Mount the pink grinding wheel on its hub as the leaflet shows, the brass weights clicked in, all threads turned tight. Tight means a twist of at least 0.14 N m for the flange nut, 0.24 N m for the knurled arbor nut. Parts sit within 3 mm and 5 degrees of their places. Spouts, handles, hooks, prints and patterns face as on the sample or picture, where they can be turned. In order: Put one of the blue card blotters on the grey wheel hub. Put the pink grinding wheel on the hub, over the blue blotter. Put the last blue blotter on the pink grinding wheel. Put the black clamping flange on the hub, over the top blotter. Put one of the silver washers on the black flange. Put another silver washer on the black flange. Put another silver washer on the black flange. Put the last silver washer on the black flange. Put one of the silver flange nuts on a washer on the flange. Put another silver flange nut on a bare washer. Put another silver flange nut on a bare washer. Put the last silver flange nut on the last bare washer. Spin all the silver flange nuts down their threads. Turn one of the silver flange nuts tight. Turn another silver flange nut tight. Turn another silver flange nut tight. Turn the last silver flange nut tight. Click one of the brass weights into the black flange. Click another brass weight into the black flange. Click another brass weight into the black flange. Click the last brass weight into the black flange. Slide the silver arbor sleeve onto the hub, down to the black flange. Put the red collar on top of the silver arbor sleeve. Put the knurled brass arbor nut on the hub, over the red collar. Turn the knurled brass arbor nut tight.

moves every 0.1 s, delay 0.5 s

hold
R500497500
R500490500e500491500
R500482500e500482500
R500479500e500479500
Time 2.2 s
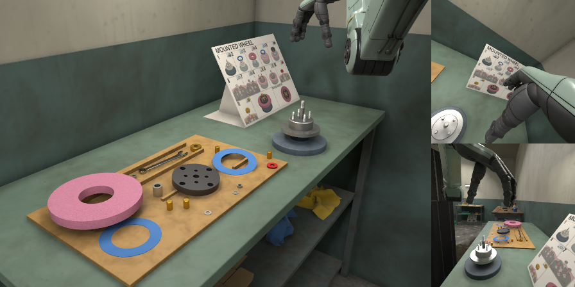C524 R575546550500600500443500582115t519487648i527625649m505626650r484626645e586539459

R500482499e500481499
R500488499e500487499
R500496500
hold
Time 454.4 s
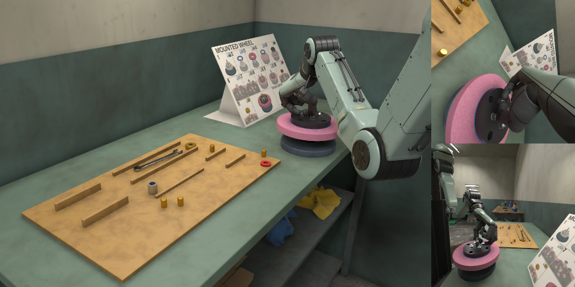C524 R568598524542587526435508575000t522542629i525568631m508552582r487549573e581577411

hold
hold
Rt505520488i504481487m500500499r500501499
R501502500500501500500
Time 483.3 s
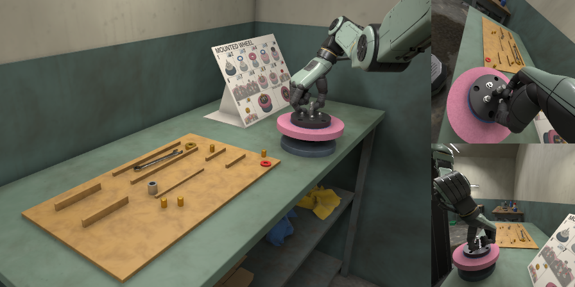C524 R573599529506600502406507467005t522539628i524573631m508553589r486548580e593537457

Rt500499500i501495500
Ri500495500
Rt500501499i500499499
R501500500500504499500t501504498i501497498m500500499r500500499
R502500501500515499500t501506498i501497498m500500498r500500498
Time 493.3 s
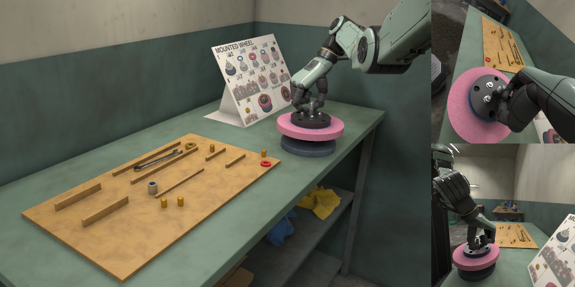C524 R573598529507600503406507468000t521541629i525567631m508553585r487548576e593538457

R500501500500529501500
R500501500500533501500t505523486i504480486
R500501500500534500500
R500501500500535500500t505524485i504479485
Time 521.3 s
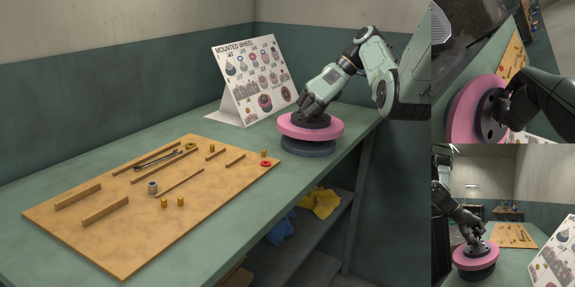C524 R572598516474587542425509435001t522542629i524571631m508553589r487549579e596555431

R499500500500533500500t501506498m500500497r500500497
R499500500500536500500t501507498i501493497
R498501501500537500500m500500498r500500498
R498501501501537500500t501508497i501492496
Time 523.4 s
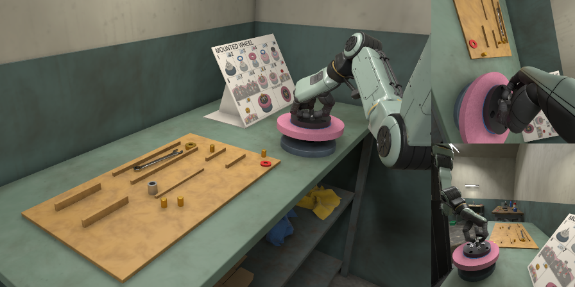C524 R573598517519587545403509524001t522540629i525568631m508553584r487549575e590569406

R501499500499477500500t500502499i500502500
Rt500502500i501500500
Ri500499500
Rt500501501
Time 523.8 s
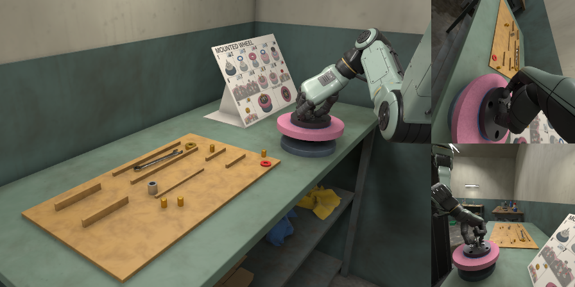C524 R572598516487587548410509458007t522536629i524572631m508553584r487549575e595562420

hold
hold
hold
Rt500502500i500497500m500500506r500499505
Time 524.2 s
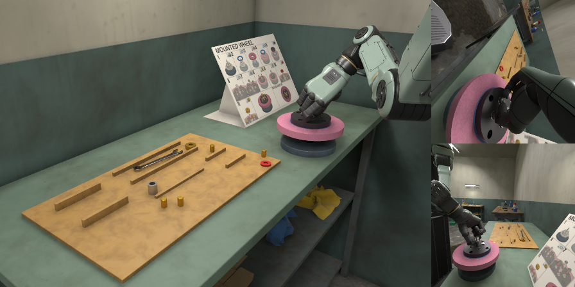C524 R572598516474587542425509434006t522538628i524574631m508553584r487549575e596555431

Rt500504500i500494500
Rt500505500
Ri501494500
Rt501504498i501495497m500500499r500500499
Rt501503497m500500498r500500498
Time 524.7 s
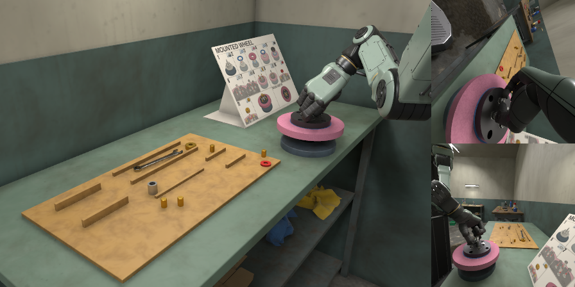C524 R572598516474587541425509435004t522539629i524573631m508553584r487549575e596555432

R500501501500503500500t501506497i501493496m500500497r500500497
R500501501500517500500m500500497
R499501501501530500500t501507497i501492496r500500498
R498501501501535500500t501507497m500500498
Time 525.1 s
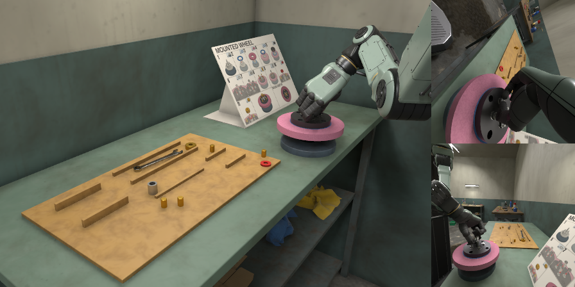C524 R572598516474587541425509435000t522542630i524568632m508553590r487548580e596555432

R498501502500537500500t502508496i502491495r500501498
R498501502500537501500
R499501502501536501500t502510495i502490495m500500499
R498501501501535500500
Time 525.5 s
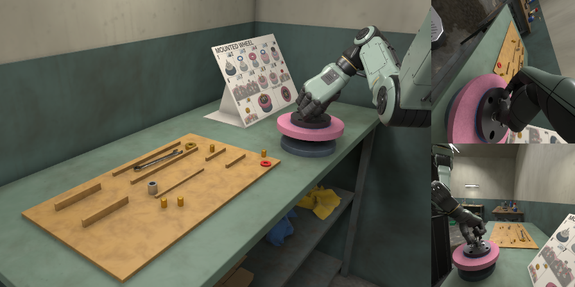C524 R572598516479587544418509443000t522542629i524568631m508553587r487549577e596557428

R498501501501533500500
R499501501501520500500t502512494i502489494m500500499r500500499
hold
R499501500500501500500t502514494
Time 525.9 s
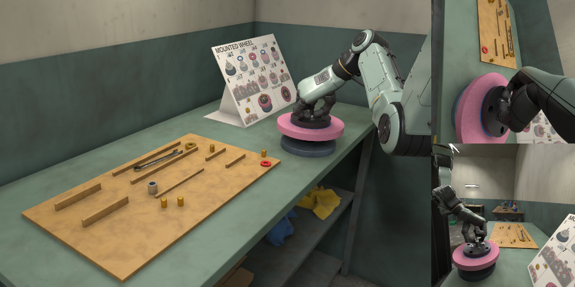C524 R573598517508588548400509502000t522542629i525567631m508553585r487549575e592566413

Rt502514493i502488493
hold
Rt502513494i502489494m500500499
Rt501506498i501495498
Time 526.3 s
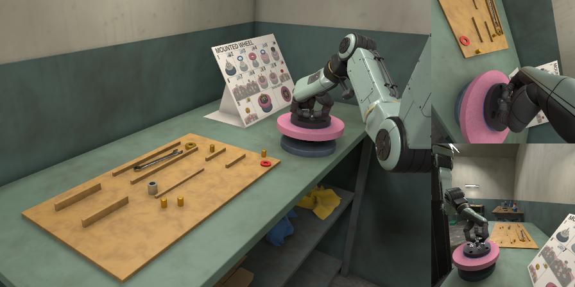C524 R573598517526587542408509538000t522541629i525567631m508553584r487550574e589570405

R499501500500498500500t500499500i500501500m500500501
R499502500500487500500m500500501
R500502499500473500500t500499500i500502500
R501501500500466500500t501499500
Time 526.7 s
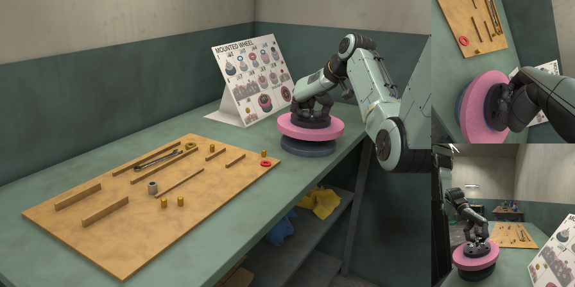C524 R573598517526587541408509539000t522541629i524567631m508553583r487549574e588570404

R502501500500462500500t501498500i500503500
R502501500500460500500t500495500i499505500
R502501500499459500500i499505500
R502500500499459500500t500499500i499505500
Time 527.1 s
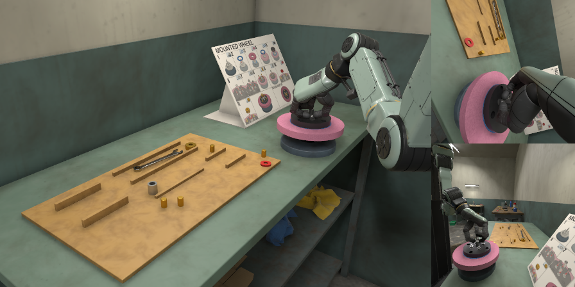C524 R573598517522587544405509531001t521540629i525567631m508553584r487549574e589570406

R501500500499467500500t500502500
R500500501499483500500i500501500
Ri500499500
Ri500498500
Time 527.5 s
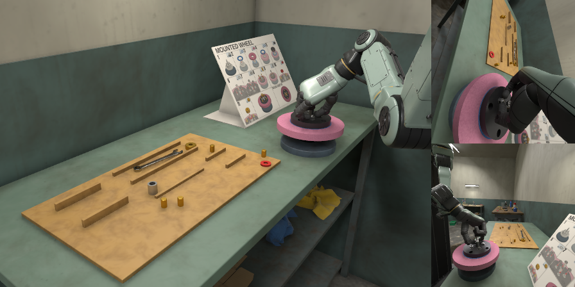C524 R572598517492587549406509468006t522536629i524571631m508553584r487549574e594564418

hold
hold
hold
hold
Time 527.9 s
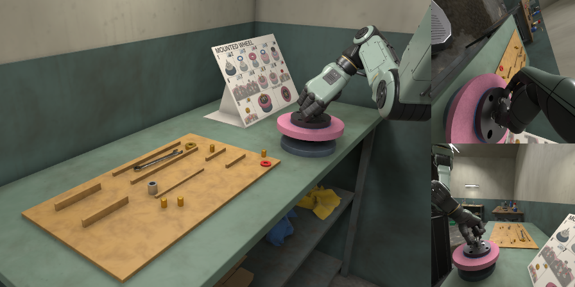C524 R572598516474587542425509434006t522538629i524574631m508553584r487549574e596555431

Rt501503500i501496500m500500506r500499506
Rt501505500i501494500
hold
R500501500t500504500
Rt500499500
Rt501502498i501495497m500500499r500500499
